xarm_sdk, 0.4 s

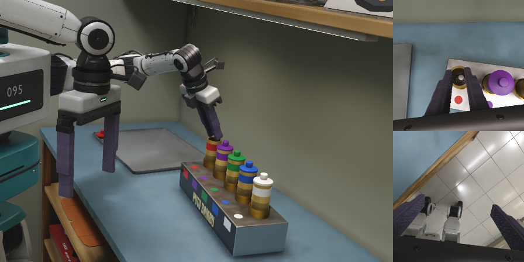R 424 -121 260, 0 0 -100, 0 -100 0, 128. L 447 504 191, 25 41 -88, 85 -52 0, 23. Base. Camera 911 -870 637, -34 89 -29, 92 38 9
right.set_servo_cartesian([423.7, -120.9, 260.4, -180.0, 0.0, 0.0])
right.set_gripper_position(850)
left.set_servo_cartesian([447.3, 503.7, 190.9, 179.9, -28.8, 58.6])
left.set_gripper_position(155)
base.move(0.0, 0.0, 0.0)

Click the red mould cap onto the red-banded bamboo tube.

left.set_servo_cartesian([443.8, 506.9, 202.7, 179.9, -28.8, 58.6])
